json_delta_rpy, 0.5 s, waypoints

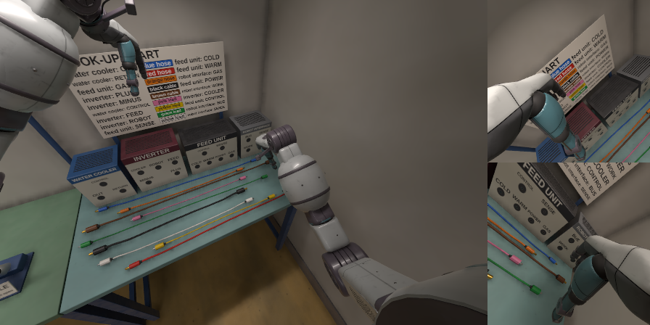R 736 -262 161, 15 -26 -95, 97 22 10, 102, tips 21 -14 152, 26 129 153, 5 89 146. L 770 187 532, 0 0 -100, -100 0 0, 85, tips 22 14 152, 22 -129 153, 8 -54 93. Base. Camera 130 -17 736, 70 -15 -69, -21 -98 0

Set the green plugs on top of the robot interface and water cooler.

{"right": {"grip": 0.71, "thumb": {"thumb_x": -0.1, "thumb_y": 0.1, "thumb_z": 0.0}, "index": {"index_x": -4.3, "index_y": 0.4, "index_z": -0.9}, "middle": {"middle_x": 2.7, "middle_y": -34.5, "middle_z": -52.0}}, "left": {"position": {"x": 0.0, "y": -0.1, "z": 0.0}, "rotation": {"roll": 0.1, "pitch": 0.1, "yaw": 0.0}, "thumb": {"thumb_x": 0.0, "thumb_y": -0.3, "thumb_z": 0.1}, "index": {"index_x": 0.4, "index_y": -0.2, "index_z": 0.0}, "middle": {"middle_x": 0.0, "middle_y": 0.5, "middle_z": 0.4}}, "base": {"forward": 0.0, "left": -0.2, "turn_left": 0.0}}
